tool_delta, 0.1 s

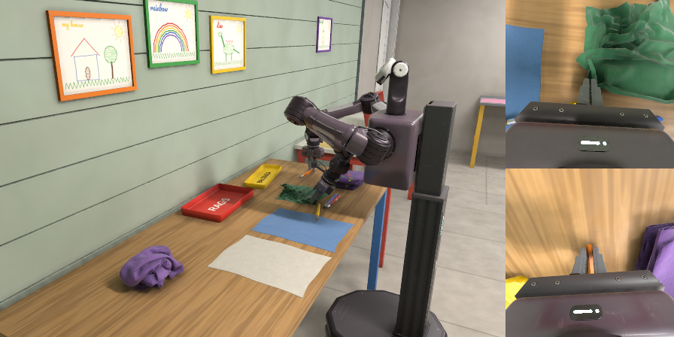R 326 686 2127, 0 100 0, 86 0 -52, 12. L 265 682 1670, -45 85 27, 49 -2 87, 2. Base. Camera 1486, 0 31 95, 100 0 0

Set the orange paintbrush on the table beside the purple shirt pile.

R499500504500500500497 L500500500500500500498 B500500500
